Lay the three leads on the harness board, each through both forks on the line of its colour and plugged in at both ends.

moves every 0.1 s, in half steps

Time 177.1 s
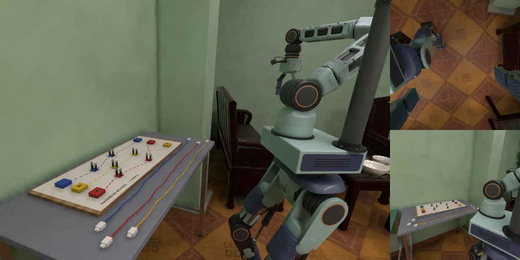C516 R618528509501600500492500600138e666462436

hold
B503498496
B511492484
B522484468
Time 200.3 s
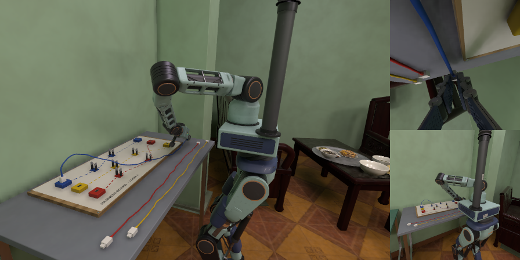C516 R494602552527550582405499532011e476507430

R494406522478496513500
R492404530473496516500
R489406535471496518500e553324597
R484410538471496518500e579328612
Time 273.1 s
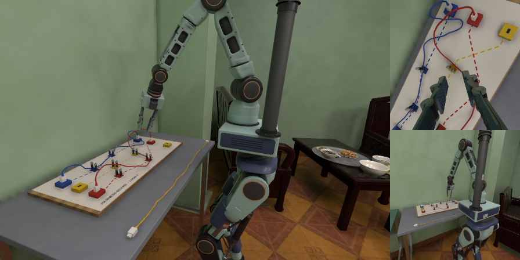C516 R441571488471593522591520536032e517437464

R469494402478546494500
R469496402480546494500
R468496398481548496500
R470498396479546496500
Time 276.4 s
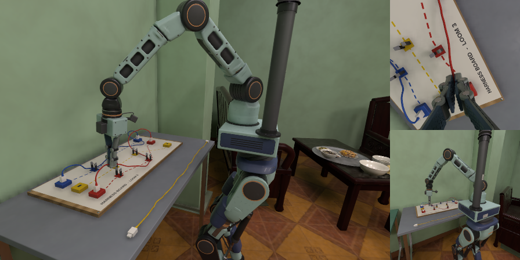C516 R427588424492600502583508446003e497459436

R495506513502480500500
R489510525504462499500
R484516530506454499500
R486524530506458499500
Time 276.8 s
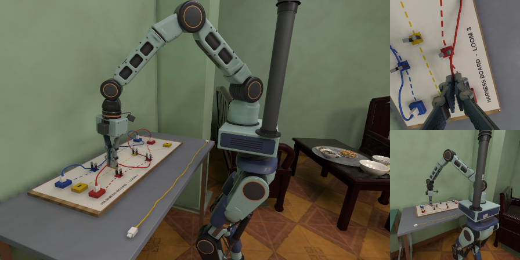C516 R425590428491600503594509467003e494460440

R492536518504474499500
R497542507500490500500
R500546502500498500500
R500544502
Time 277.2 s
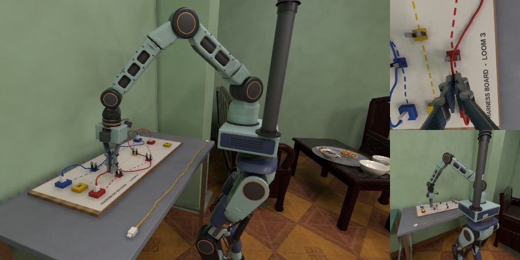C516 R424599430492600503597509479003e490465441

R500540498
R500534498
R500526498
R500518498
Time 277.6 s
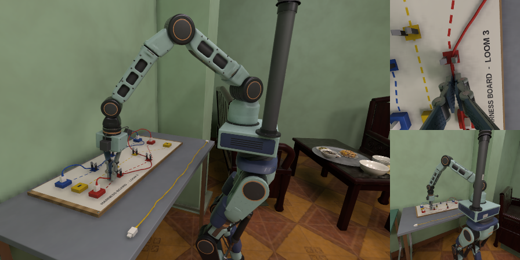C516 R424606429492600503597509479003e487470440

R500510500
hold
hold
R503502503500500500519
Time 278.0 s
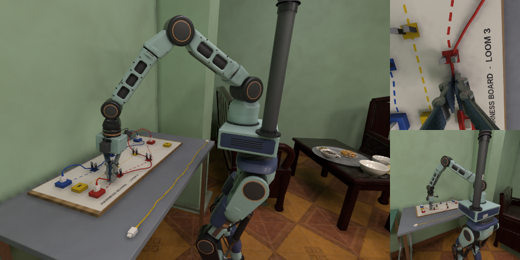C516 R424607429491600503597509479003e486471439

hold
hold
hold
hold
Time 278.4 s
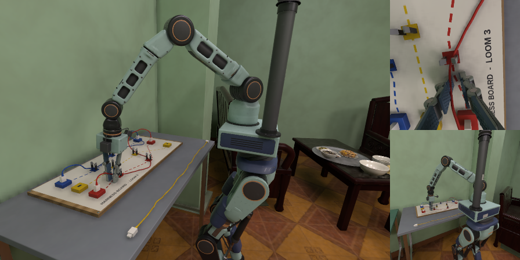C516 R424607429491600502597509479020e486470440

hold
hold
hold
R500486500502500498506
R502464500
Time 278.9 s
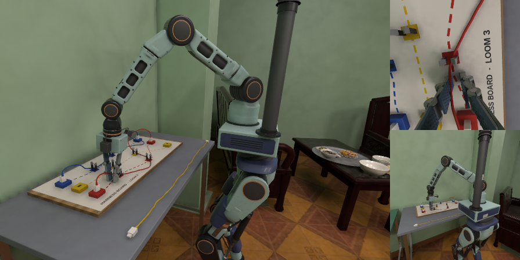C516 R424606430492600503597508479023e487470440

R502438498498502500500e524460515
R509424494494502501500e532446524
R527418482484502503500e543432540
R550420465473502506500
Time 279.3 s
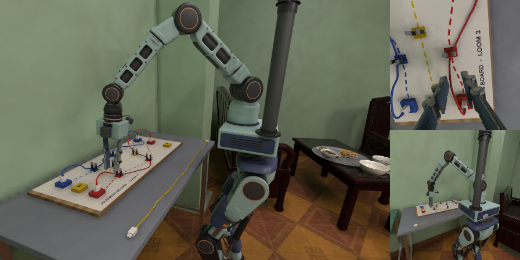C516 R426591428491600497597509478028e494459445

R569440440460500506500
R581466419457500509500
R585482408474498522500
R588486404492496539500
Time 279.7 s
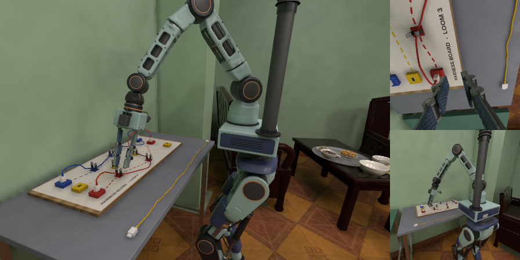C516 R442581412480594473596513475028e505446457

R590494397499494543500
R582504403496492540500
R561524413481490525500e478520474
R548540420465488507500
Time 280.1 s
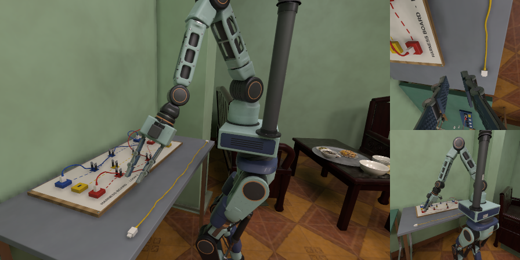C516 R460583392457584466590538479028e512444445

R527550435453492492500
R510554453449494480500
R499550467446496475500
R495540477445498471500
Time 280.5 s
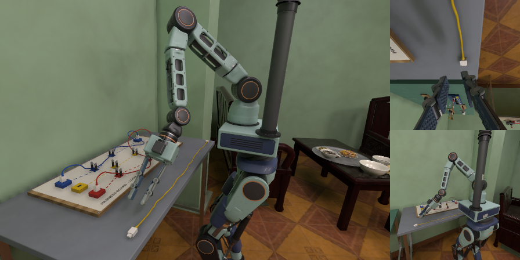C516 R464594381467571438594519472028e484465464

R494530483449500472500
R491514494468500484500
hold
hold
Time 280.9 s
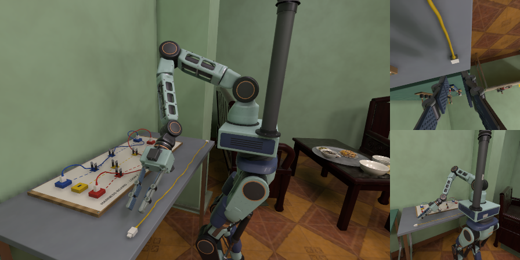C516 R463598378475558422595500469028e474487486

hold
hold
hold
hold
hold
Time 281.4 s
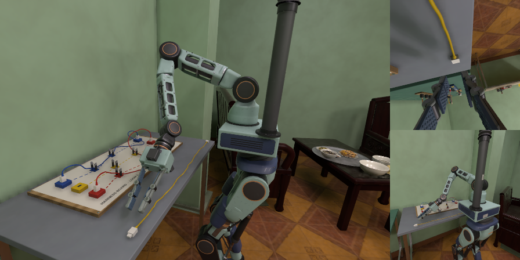C516 R463598379475558422595500469028e474487487

R500512492
R501524484500502500500e488516472
R501532477e486524462
R501538475500502500500
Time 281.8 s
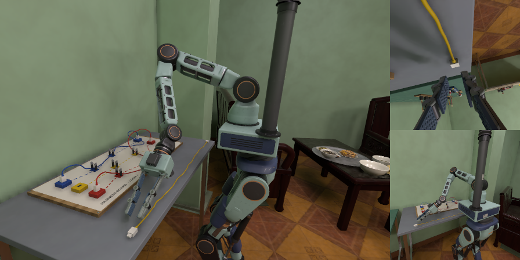C516 R463602375475558422595500469028e472491482

R500534482
R500528490
R499520496
R499514496
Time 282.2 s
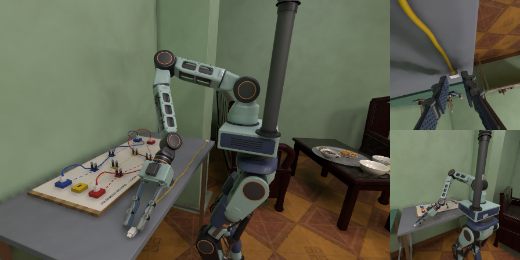C516 R463608373474558422595500468028e469497479

R499508496
hold
R500500500
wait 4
R502500500
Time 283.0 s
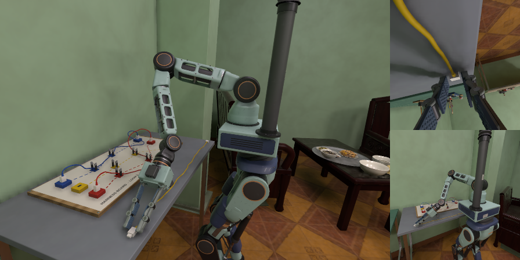C516 R463609372474558422595500468028e469498479

hold
hold
hold
R500500500500500500472
hold
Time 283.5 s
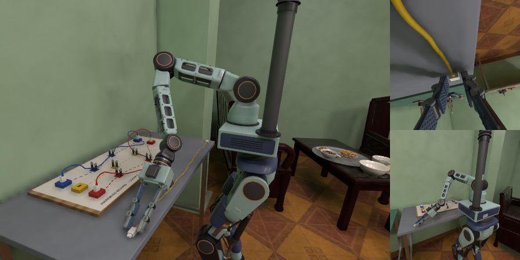C516 R463609372474558422595500468026e469498478

hold
hold
hold
hold
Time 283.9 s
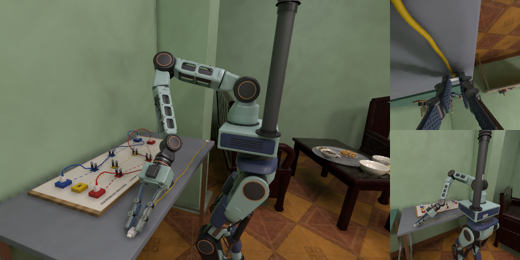C516 R463609372474558422595500468017e469498478

R500488500502500502500
R500468500505496503500
R495448503513490505500
R486434509522484510500e541384473
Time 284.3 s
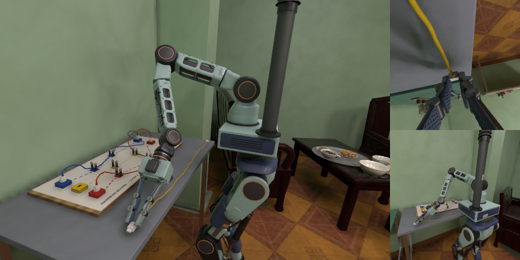C516 R463605372475559424595502470017e472489477

R475438516530478514500e551382469
R462456522532474516500e549404471
R451472529534472517500e541430473
R449482531537472519500e533450473
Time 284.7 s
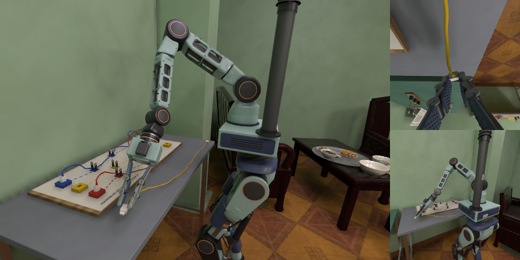C516 R455593377481574436598519493017e482468471

R449486531537472519500
R449488531536472517500
R447488532536472517500
R447488532537474519500e520480461
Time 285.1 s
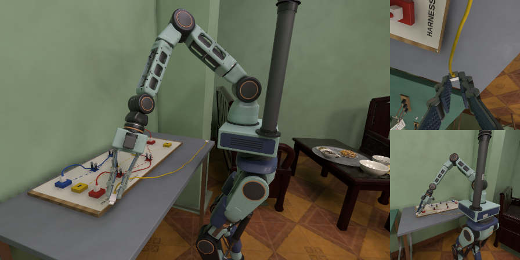C516 R444590384482587454593530521017e487461465

R447486532537474519500e518486461
R449486531537472519500e514490460
R449486531537472519500e512494461
R447488532537472519500
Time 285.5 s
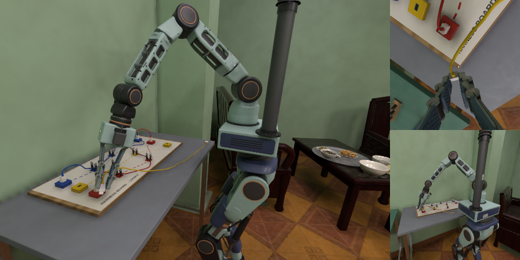C516 R435587390478593472583533545017e490459457

R449488531537472519500
R447486532537472519500
R449488531537474519500
R450490533537474519500
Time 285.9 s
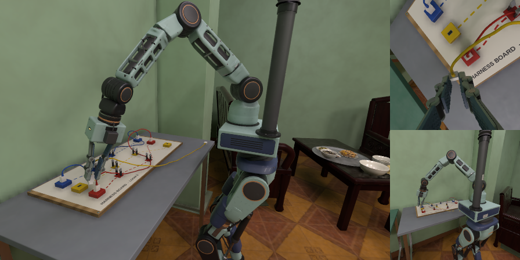C516 R422584398467594495564526572017e491460449

R450492533537472519500
R448494534537470519500
R450506535536472517500
R455522538534474515500
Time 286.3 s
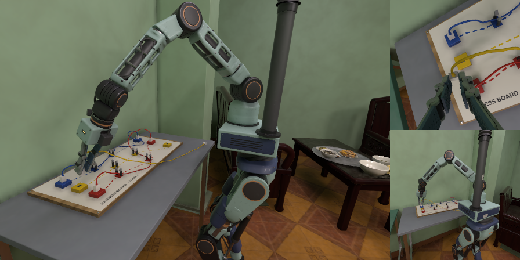C516 R411584405455588511544512589017e492463442

R463538537528478515500e489532466
R478552529519486510500
R488552521511492506500
R495540507
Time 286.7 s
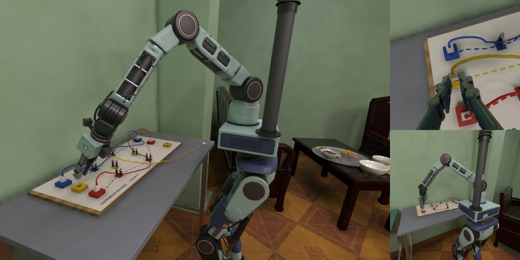C516 R405594412446582519533500595017e489470435

R500522502
hold
hold
hold
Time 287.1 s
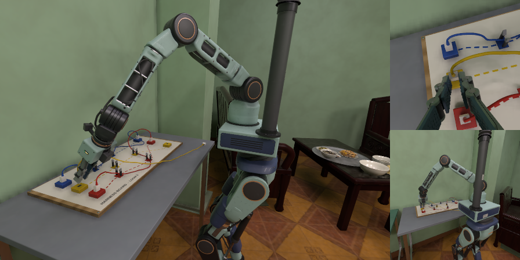C516 R405596412446582519532500595017e488472434

R498506498
R498512498500500502500
R498512498
R500508500
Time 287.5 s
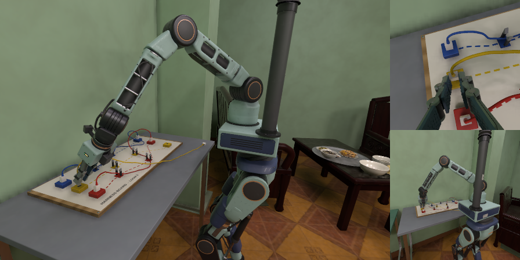C516 R404598412445581519533500595017e488473432

R500508502
R500510500
R502514500
R502520500
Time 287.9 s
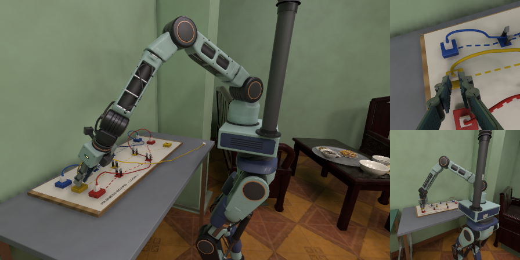C516 R404600412445581519533500595017e488474431

R504528501
R504536501
R504534501
hold
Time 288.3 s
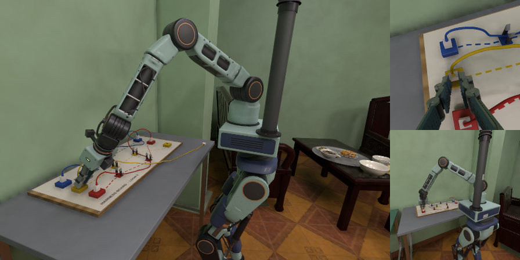C516 R404602412443580519533500595017e488476429

hold
R504516501
R502508500
R502502500
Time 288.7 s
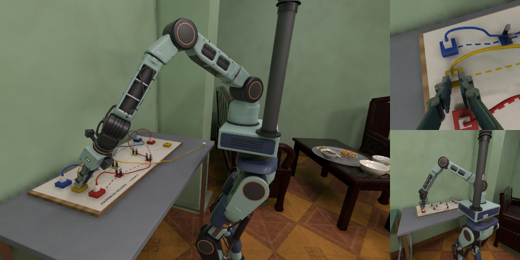C516 R404601412444580519533500595017e488475430

R502496500
hold
R502496500
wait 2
R500500500
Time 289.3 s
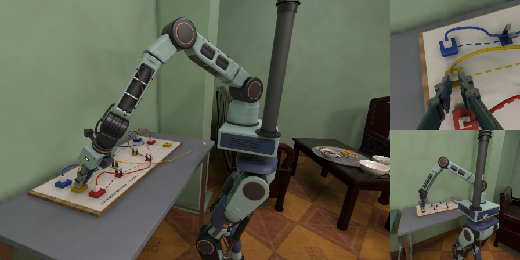C516 R404601412445581519532500595017e488475431

hold
hold
hold
R500500500500500500511
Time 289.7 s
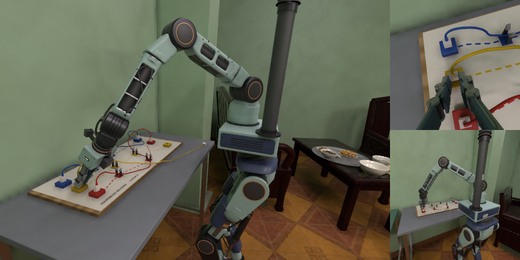C516 R404601412445581519532500595017e487475431

hold
hold
hold
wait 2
R513480495
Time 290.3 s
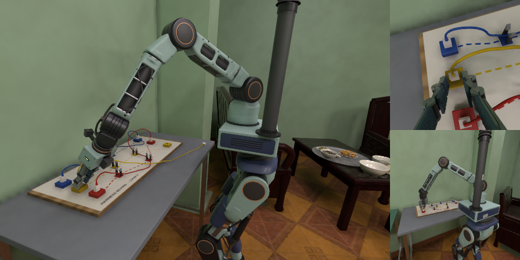C516 R404601412445581519532500595028e487475431

R527458490
R539438490502498498500
R544428497505494493500
R548416516508486482500
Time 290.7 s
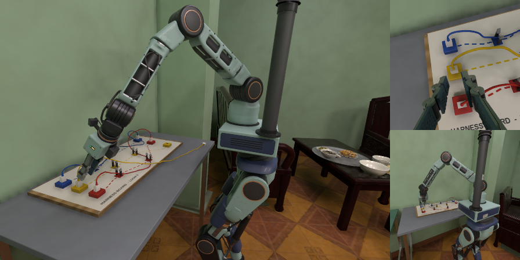C516 R412589410446582519530498595028e494464434

R551416540515480472500
R558434563518476468500
R570460577517476466500
R576480588515476466500
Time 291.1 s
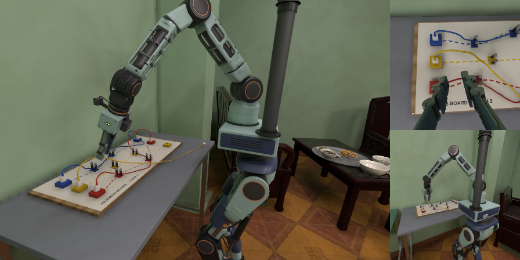C516 R424575422461590521512483598028e500451450

R579496594516478468500e520470567
R581504593516478470500
R581504593514478470500
R581504591514480470500
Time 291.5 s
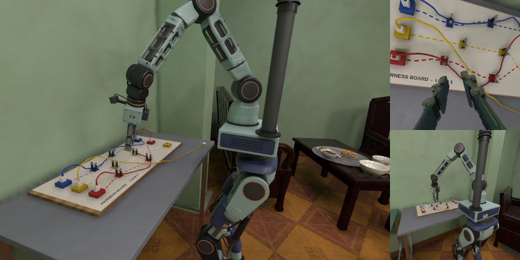C516 R441574442477594525490472596028e506444463

R581504593514480470500
R581504593514480470500
R581504591514480470500
R580504589515480472500
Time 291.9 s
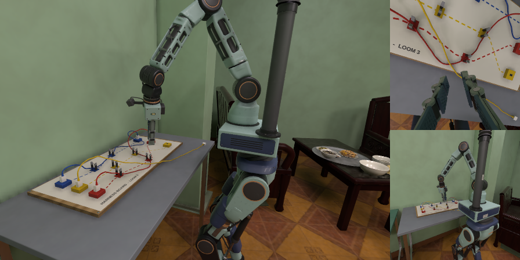C516 R459575462492594532469467589028e511440470

R581502591517480472500
R581500591516480470500
R581502591514478470500e512494526
R578502590514480470500
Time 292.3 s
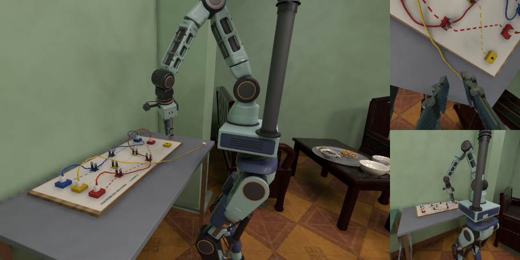C516 R476575482506591542448467579028e516438475

R578502590514480470500
R576502588514480470500
R579502592516482468500
R574502589513484466500
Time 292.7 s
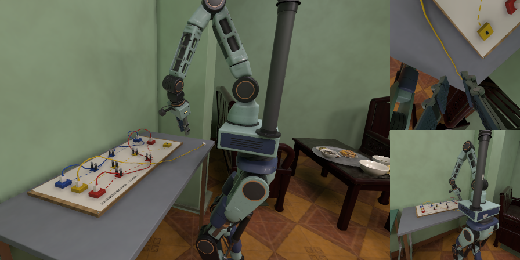C516 R493576501518583553430473567028e516438479

R572502589513484465500
R573506591513484465500
R570516589513482466500
R564532589515480466500
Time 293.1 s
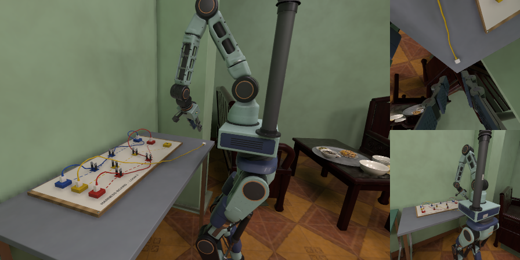C516 R509577521531572563417488555028e510442485

R556548582517478466500e407582544
R538562562515478474500e402598537
R523568542511478483500
R518558527507478492500
